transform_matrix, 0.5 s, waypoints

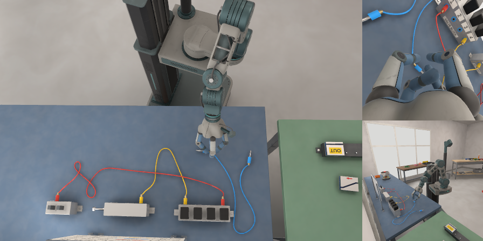R 278 -456 72, 20 -56 -80, -94 -35 1, 22, tips 0 -20 158, 26 0 158, 0 20 157, 24 0 99. Base. Camera 307 -721 1292, -15 27 -95, 94 35 -5
matrix: 0.282 -0.938 0.202 0.278 -0.752 -0.347 -0.561 -0.456 0.596 0.006 -0.803 0.072; gripper: 0.022; thumb: 0.000 -0.020 0.158; index: 0.026 0.000 0.158; middle: 0.000 0.020 0.157; ring: 0.024 0.000 0.099
base: 0.000 0.000 0.000

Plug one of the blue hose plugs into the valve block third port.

matrix: -0.184 -0.970 -0.162 0.292 -0.750 0.244 -0.614 -0.450 0.635 0.008 -0.772 0.070; thumb: 0.000 -0.020 0.157; index: 0.027 0.000 0.158; middle: 0.000 0.021 0.157
